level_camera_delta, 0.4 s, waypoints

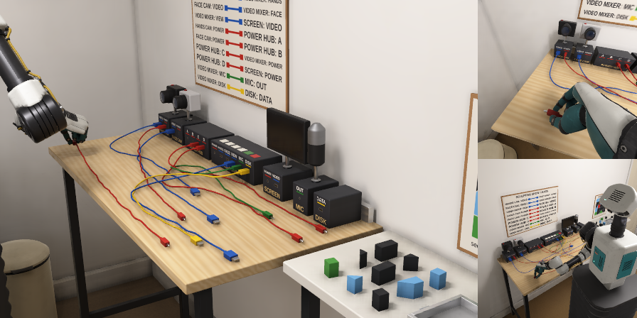R -543 552 1934, -22 87 45, 90 0 43, 1, tips 15 35 124, 16 58 125, 7 44 69, -10 40 60, -21 40 54. Base. Camera 600, -1 31 95, 100 3 0

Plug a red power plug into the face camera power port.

R577455539499548500499t501510497i502490497m500500496r500501497l500502497 B500500500
